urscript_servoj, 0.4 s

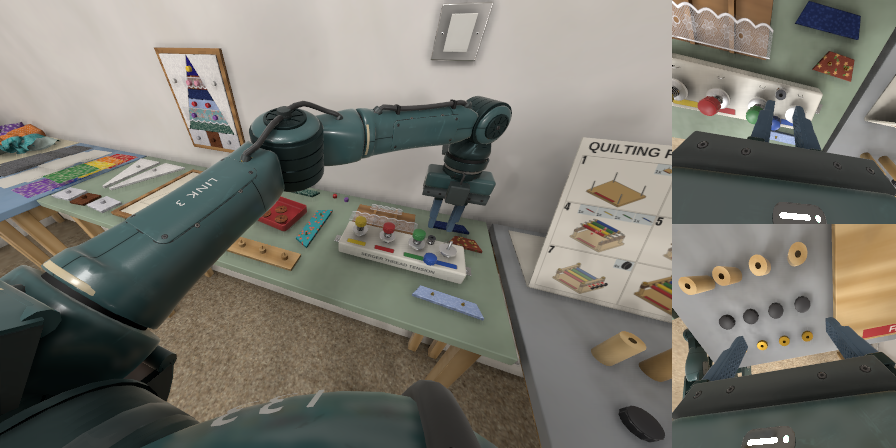R joints 25 114 -22 112 112 -87 11, 314 -475 142, 0 0 -100, 0 -100 0, 110. L joints 100 -5 -96 51 102 -91 56, 540 -51 97, 0 0 -100, 1 -100 0, 27. Torso joints 246. Base. Head 21 40. Camera 109 30 405, 72 27 -64, 35 -94 0
servoj([0.4312, 1.9982, -0.3770, 1.9463, 1.9623, -1.5108, 0.1940]) # right
rq_move(0) # right
servoj([1.7487, -0.0789, -1.6684, 0.8929, 1.7776, -1.5938, 0.9791]) # left
rq_move(193) # left
set_torso([0.246])
set_base([0.000, 0.000, 0.0000])
set_head([0.3595, 0.6896])

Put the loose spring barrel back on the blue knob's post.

servoj([1.7013, -0.0669, -1.6838, 0.8982, 1.7454, -1.5564, 0.9683]) # left
